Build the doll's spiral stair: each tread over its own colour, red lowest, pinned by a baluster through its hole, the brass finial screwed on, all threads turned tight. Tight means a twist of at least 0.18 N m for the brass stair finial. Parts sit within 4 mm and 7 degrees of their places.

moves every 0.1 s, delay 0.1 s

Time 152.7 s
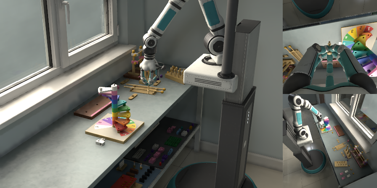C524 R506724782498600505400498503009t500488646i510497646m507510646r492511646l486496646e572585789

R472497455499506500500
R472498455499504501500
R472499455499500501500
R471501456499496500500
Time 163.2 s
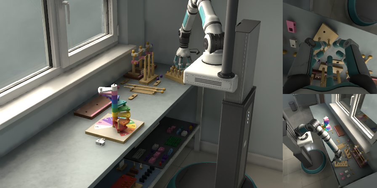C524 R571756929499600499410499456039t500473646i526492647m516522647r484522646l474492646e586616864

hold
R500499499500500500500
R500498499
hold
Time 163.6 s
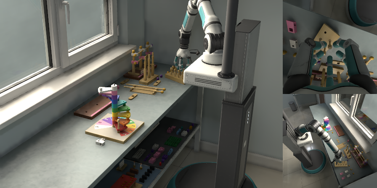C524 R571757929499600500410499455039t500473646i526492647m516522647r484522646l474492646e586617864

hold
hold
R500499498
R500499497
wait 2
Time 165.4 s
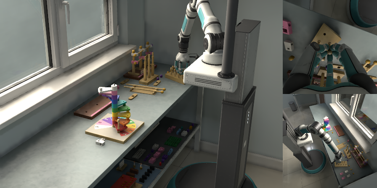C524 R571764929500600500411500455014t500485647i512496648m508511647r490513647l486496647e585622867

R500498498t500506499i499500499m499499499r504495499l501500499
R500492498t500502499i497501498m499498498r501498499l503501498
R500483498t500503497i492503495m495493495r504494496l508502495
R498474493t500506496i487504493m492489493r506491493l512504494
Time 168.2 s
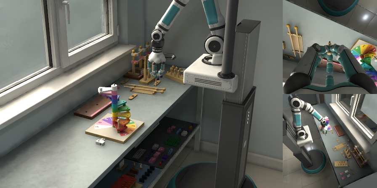C524 R518726815499600503414500449009t500488646i510497647m507510647r492511646l487496647e580583799

R476498453499497501500
R476498453500497501500
R476499453
R477501453499498500500
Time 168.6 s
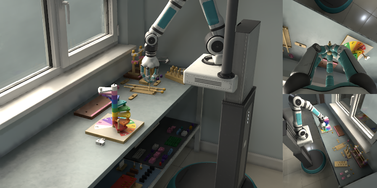C524 R508726794498600504416500445009t500488646i510497647m507510647r492511646l487496647e574584794

R476502453
R475503453
R476504454
R476505455499500501500
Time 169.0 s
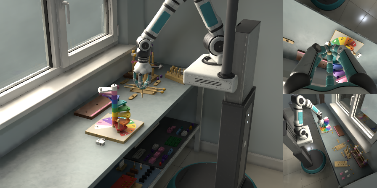C524 R497727773498600503417500444009t500488646i510497647m507510647r492511646l487496647e565588786

R475507455
R475510456500501501500
R475513458
R476517462499501501500
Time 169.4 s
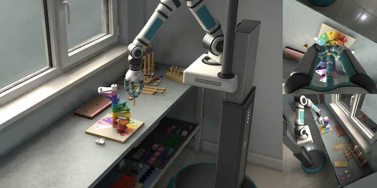C524 R486732754498600504416500445009t500488646i510497647m507510647r492511646l487496647e554596777

R478519468499502501500
R482520479499503501500
R486520490499503501500
R492515497
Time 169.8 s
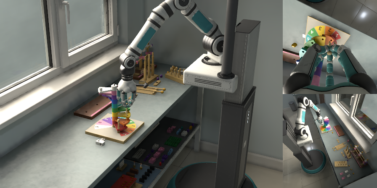C524 R477741744497600503414499448009t500488646i510497647m507510647r492511646l487496647e545605770

R496509500500501500500
R499503501500501500500
hold
hold
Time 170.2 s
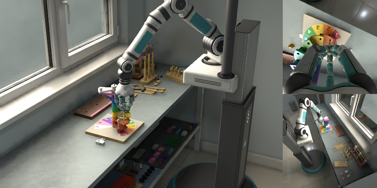C524 R476744743497600503414499449009t500488646i510497647m507510647r492511646l487496647e543607769

hold
hold
R502499502
hold
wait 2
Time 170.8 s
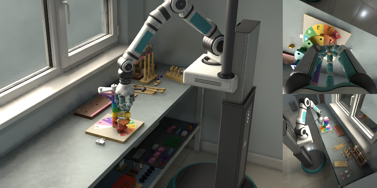C524 R476744744497600503414499449009t500488646i510497647m507510647r492511646l487496647e543607770

hold
Ri486503492l514507491
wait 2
R500500501
R499502500498500499500
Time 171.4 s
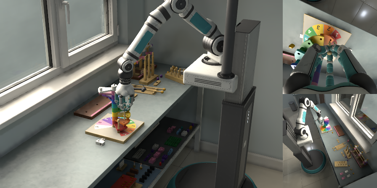C524 R476744744497600503414499449009t500488646i510497647m507510647r492511646l487496647e542607770

R498503499
R499504500
R501504500499500500500
R501505501
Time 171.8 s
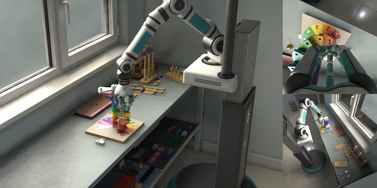C524 R475746744498600501414499449009t500488646i510497647m507510647r492511646l487496647e541609770

R501505501
R501504500i486504492m491491494r507489493l515506491
R502504500
R502504500
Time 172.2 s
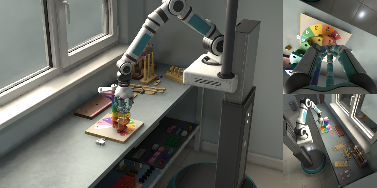C524 R475748744498600501414499449009t500488646i510497647m507510647r492511647l487496647e540610769

R501503501
R502502502
R503500503
R504499503
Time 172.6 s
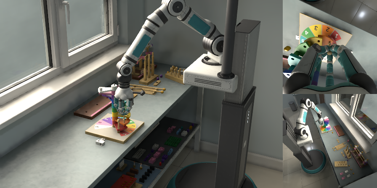C524 R476750744499600501414499449009t500488646i510497647m506510647r492511647l487496647e539610769

hold
R501500500
R501502500
R501504500
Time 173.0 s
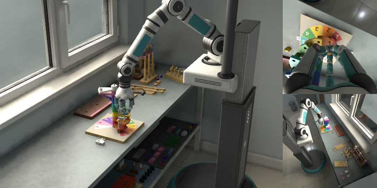C524 R476750744498600501414499449009t500488646i510497647m506510647r492511647l487496647e539611769

R501504500
R501504500
R501504501
R501503501
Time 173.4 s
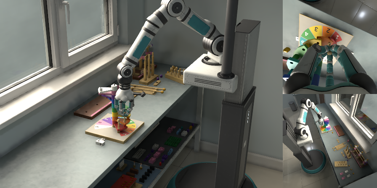C524 R476753744498600501414499449009t500488646i510497647m506510647r492511647l487496647e538612769

R501503500
R501502500
Rm492490492
hold
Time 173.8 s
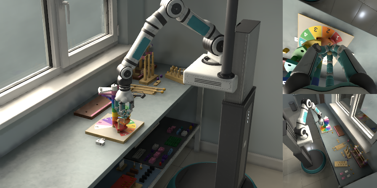C524 R476754744498600501414499449009t500488646i510497647m506510647r492511647l487496647e537613769

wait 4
Rt500504498i492502496m495495496r505494496l508503495
Rt500501500i499500500m500499500r500499500l501500500
Rt500499500i501500500m500501500r499500500l499500500
Rr500501500
Rt500499499i501500499m500501499r500501499l499500499
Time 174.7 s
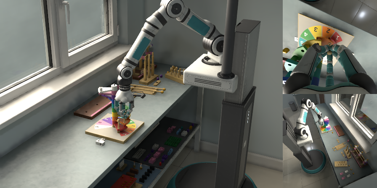C524 R476754744498600501414499449012t500487647i512497648m507511647r491513647l485496647e537613769

R501498500m501501499r499501499
R502492500t500495500i504498500m503503500r497504500l496499500
R503484499t500492500i510496499m505507500r495506500l493498500
R507475498500498500500t500490500i512496499m506508500r494508500l491497500
R511469498500495500500t500490500i511496500m506508500r494508500l491497500
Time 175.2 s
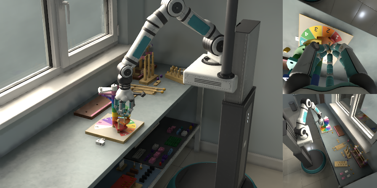C524 R476750744498600501414499449023t500480646i517494647m511515647r488517646l481494647e541609769

R517464506500493500500r497505500l494498500
R522462517500492500500r499502500
R525468530500493500500l499499500
R525476540500494499500m501501500
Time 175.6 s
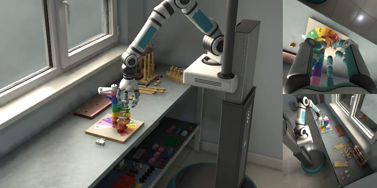C524 R483736747498600500419499441039t500472646i526491647m515522647r484523646l474492647e550600773

R523484545501495499500
R522489547501495499500
R522492549500495500500
R521494550500495500500
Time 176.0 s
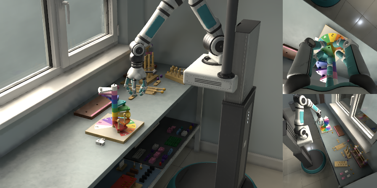C524 R494728768499600500425499434040t500472646i526491647m516523647r484523646l474491647e563589786

R521497550501495499500
R521499549501496499500
R521500549500496500500
R521500550500496500500
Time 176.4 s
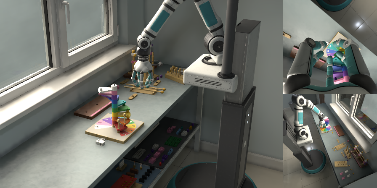C524 R503727790499600500430499429040t500472646i526491647m516523647r484523646l474491647e570586794

R521501550501497500500
R520502549501497500500
R521503549501497500500
R521504550501498500500
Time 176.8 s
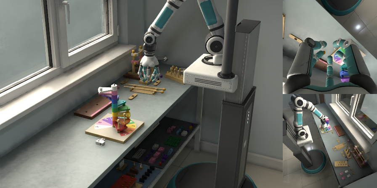C524 R511728811499600499434499425040t500472646i526491647m516523647r484523646l474491647e574585801

R521504550
R521505549501499499500
R522505549
R522506549
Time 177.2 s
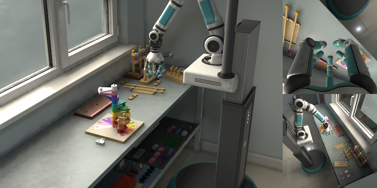C524 R521730833499600499435499424040t500472646i526491647m516523647r484523646l474491647e575585808

R522506549
R522506550
R522507550501501500500
R522508549501502500500
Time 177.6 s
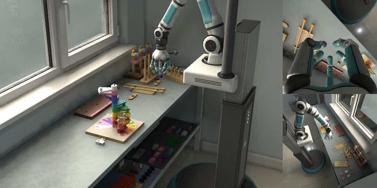C524 R530733854499600499435499424040t500472646i526491647m516523647r484523646l474491647e575587818

R522508548501503499500
R523507548501503499500
R523508548501505500500
R524509548500507500500
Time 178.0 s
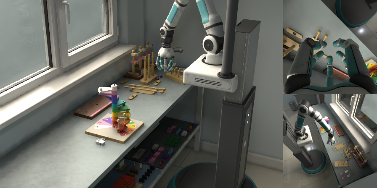C524 R540737875499600500432499427040t500472646i526491647m516523647r484523646l474491647e576592830

R524509548500509500500
R524509547501511500500
R524510546501511499500
R525510545501510499500
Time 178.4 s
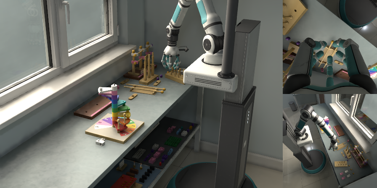C524 R550741896499600499422499437040t500472646i526491647m516523647r484523646l474491647e578598843

R525510545501510500500
R526510545501510500500
R526512545501509500500
R526513543501508500500
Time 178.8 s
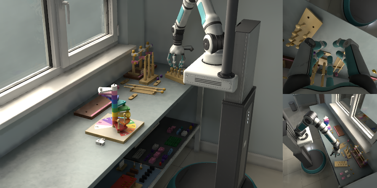C524 R561746916499600499414499449040t500472646i526491647m516523647r484523646l474491647e583607855

R525513540500507500500
R523512536500507500500
R519512529501505499500
R515512521501504499500
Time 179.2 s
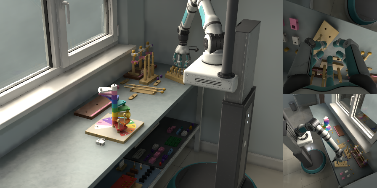C524 R571752934499600499409499459040t500472646i526491647m516523647r484523646l474491647e587618865

R509510512
R504507505501501500500
R502502501
R501500499
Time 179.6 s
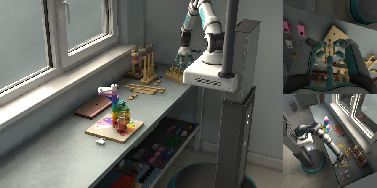C524 R575757939500600500408500462040t500472646i526491647m516523647r484523646l474491647e588622868

R500499499
hold
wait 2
R500498498
R500498497
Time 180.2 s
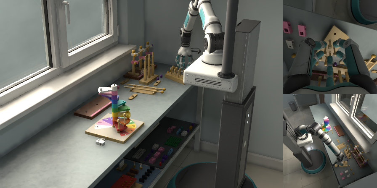C524 R575757939500600500408500462040t500472646i526491647m516523647r484523646l474491647e588622868

hold
R500499498
hold
hold
R500503499t500503500i496502500m498497500r502497500l504501500
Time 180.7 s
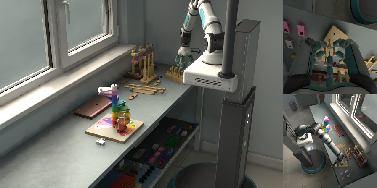C524 R575757938500600500408500462040t500472646i526491647m516523647r484523646l474491647e588621868

R500507500t500504500i494502500m497496500r503496500l505502500
R499511500t500504500m497496500l505502500
R499513500t500504500i494502499m497495500r503496500l505502500
R500512499t500504500i494502499m497495500r503496500l505502500
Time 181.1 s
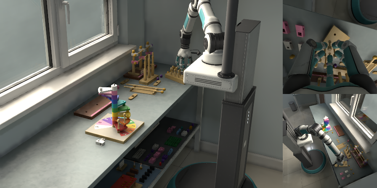C524 R574762939500600500408500462030t500477646i520493647m513518647r487519647l479493647e587625870

R501509499t500504500i495502500m497495500r503496500l506502500
Rt500504500i495502500m497495499r503496500l506502499
Rt500504500i495502500m496495499r503496500l506502499
Rt500504501i495502500m497496500r503496500l506502500
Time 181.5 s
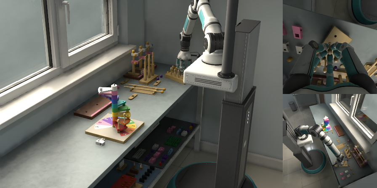C524 R574764939500600500408500462018t500482646i514495647m509512646r490514647l486496647e587626871

R500499498t500504500i495502500m497496500r503495500
Rt500505500i499500500m498498500r503495500l500500499
R500498499t500506500m500500499r503495500l500500499
R500491499t500501499i495501497m498497498r502497498l505501497
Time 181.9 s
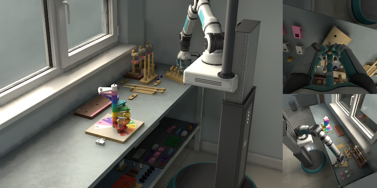C524 R574764939500600500408500462011t500486648i513496648m508511647r492511648l486496647e587626871

R500482498t500504497i490503495m495493496r505493495l510503496
R499474492500502500500t500507494i486505492m492489493r508490491l514504493
R498468485500503500500t500509495i485505492m492489493r508489492l515505493
R494466474500505500500l514505492
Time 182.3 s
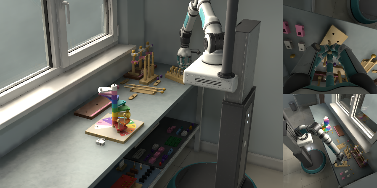C524 R574754936500600500407500464009t500486646i512497647m507509646r493510647l488496647e587618866

R490468462500506500500
R488471456500507500500
R487473454500507501500
R487476453499508501500
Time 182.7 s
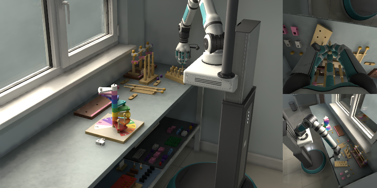C524 R568741918499600501404500474009t500487646i512497647m507509646r493510647l488496647e586603852

R486478452499508500500
R485480453499508500500
R484481453499507501500
R483483452499507501500
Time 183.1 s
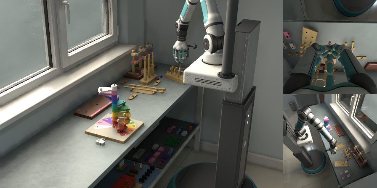C524 R562733897499600501401499485009t500487646i512497647m507509646r493510647l488496647e586592836

R483484451499507500500
R482485452500507500500
R481486452500506501500
R481487452499506501500
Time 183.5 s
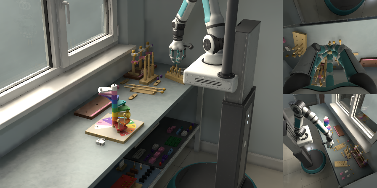C524 R554726876499600501400499495009t500487646i512497647m507509646r493510647l488496647e587585819

R481488452499505501500
R480490452499504501500
R479491453499503501500
R478492453499502501500
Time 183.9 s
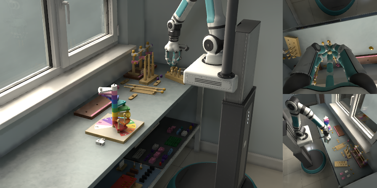C524 R545722855498600501400498502009t500487646i512497647m507509646r493510647l488496647e591581806

R478492452499502500500
R478493452499501500500
R476495453499500501500
R476496454
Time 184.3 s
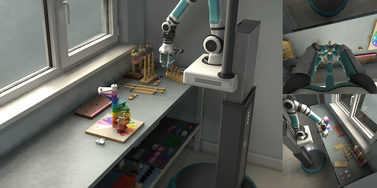C524 R535719834498600502400498504009t500487646i512497647m507509646r493510647l488496647e594580798

R475497454
R474498454499499501500
R474500453
R474501454499500501500
